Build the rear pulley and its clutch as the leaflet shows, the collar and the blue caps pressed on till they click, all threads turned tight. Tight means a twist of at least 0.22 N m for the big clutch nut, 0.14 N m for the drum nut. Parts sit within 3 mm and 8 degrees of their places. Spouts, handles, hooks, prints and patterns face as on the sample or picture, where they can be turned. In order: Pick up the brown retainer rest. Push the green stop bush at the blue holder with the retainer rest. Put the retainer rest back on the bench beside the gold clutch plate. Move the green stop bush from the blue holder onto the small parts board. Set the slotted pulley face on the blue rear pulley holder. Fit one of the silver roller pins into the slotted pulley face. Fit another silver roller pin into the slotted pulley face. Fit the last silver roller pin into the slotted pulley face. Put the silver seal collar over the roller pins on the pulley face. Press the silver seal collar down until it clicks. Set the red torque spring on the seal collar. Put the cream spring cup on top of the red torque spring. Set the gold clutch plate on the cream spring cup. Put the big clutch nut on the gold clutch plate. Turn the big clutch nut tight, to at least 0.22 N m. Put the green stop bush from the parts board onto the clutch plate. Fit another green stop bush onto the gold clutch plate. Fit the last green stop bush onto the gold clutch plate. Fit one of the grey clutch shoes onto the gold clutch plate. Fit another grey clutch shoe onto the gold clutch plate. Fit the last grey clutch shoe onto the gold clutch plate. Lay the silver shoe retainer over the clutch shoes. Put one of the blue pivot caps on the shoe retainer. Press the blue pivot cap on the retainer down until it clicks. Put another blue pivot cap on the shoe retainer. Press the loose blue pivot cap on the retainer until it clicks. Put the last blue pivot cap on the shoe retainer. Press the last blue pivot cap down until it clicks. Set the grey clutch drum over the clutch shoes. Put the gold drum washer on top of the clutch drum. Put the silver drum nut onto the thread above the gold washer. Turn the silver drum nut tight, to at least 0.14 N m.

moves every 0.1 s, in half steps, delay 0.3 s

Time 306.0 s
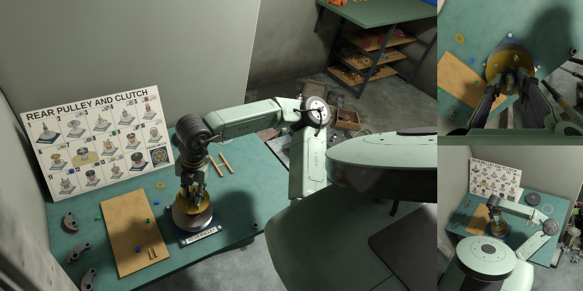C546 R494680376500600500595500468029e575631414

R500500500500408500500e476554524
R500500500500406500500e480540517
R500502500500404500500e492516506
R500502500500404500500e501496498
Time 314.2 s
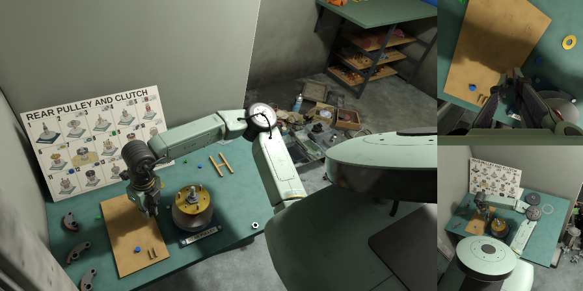C546 R462696372500600500555500584011e543640415

R558434530
R565454533498502499500
R566484531
R559512526501502498500
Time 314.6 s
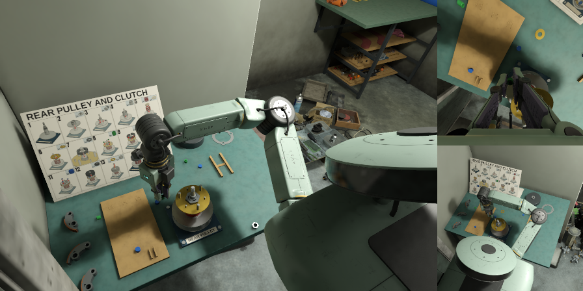C546 R473678377500600500556500583011e556633415

R540522521e539522508
R522520511
hold
R502504501
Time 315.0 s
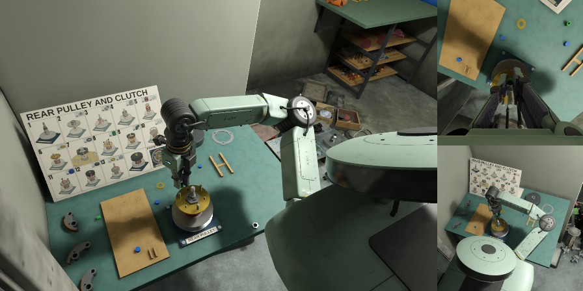C546 R487676384500600500557500582011e569636416

hold
hold
hold
hold
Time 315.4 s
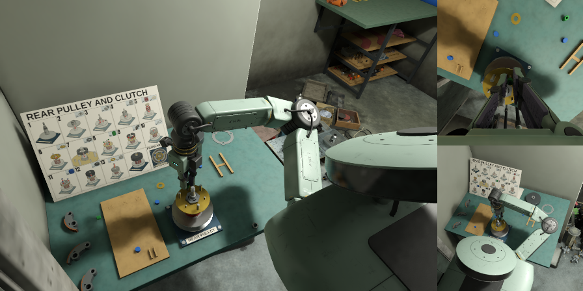C546 R488678385500600500557500582011e570637417

hold
R500502500
R500506500
R500510500
R500512500
R500512500
R500514500
R500516500
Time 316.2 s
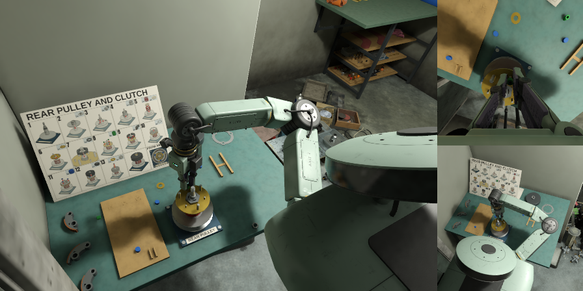C546 R488679384500600500557500582011e570638417

R500516500
R500514500
hold
hold
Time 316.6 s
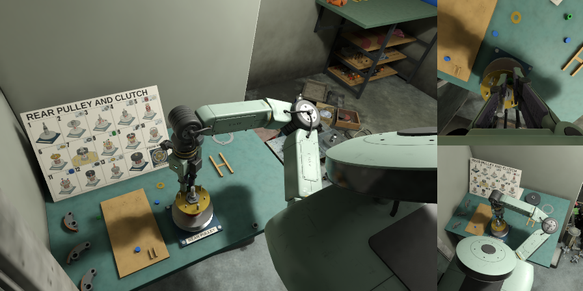C546 R488682385500600500557500582011e570639417

R500500500
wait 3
R500500500500500500510
R500500500500500500506
hold
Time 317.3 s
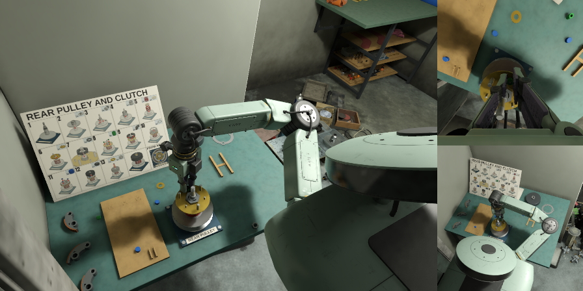C546 R488682385500600500557500582011e570639417

hold
hold
hold
R500490500
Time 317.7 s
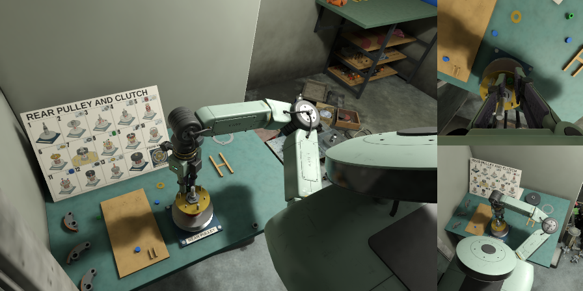C546 R488682385500600500557500582017e570639417

R500478500
R500452500
R499434502
R501438511500494500500
R499458525500486500505
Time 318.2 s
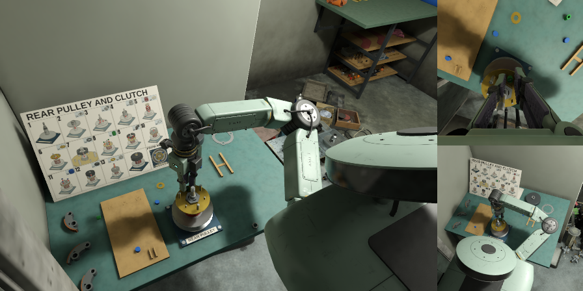C546 R488677385500600500557500582017e570636416

R495496549500474500500
R496532568500462500500e513532512
R496552580500456500500e520532510
R495560584500454500500e521524506
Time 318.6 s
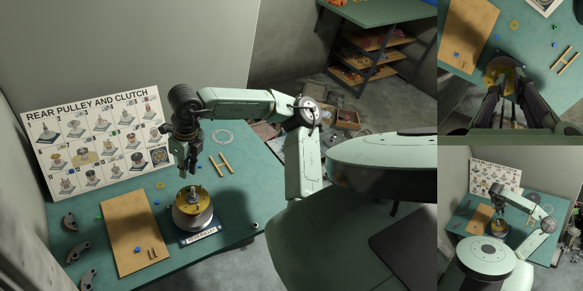C546 R488668390500600500547500588020e570635416

R493562584500454500500e519522506
R495562584501454502500e512534510
R494564586501452502500e508530509
R494566588502452501500e505520506
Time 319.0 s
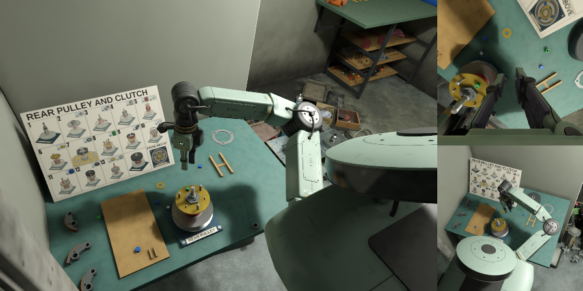C546 R487680408500600499515501599022e574641418

R496560582502456501500e500526506
R496554574502458501500
R497542558502468501500
R495526536502480501500
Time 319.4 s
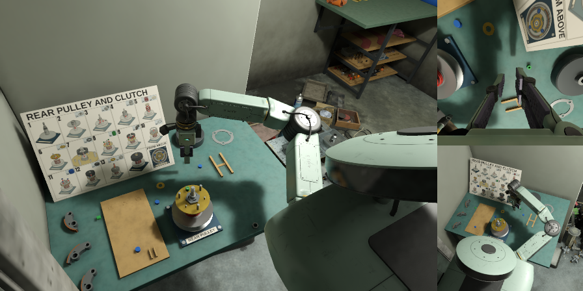C546 R486694427500600499480501598022e574648420

R497512516502490501500
hold
hold
hold
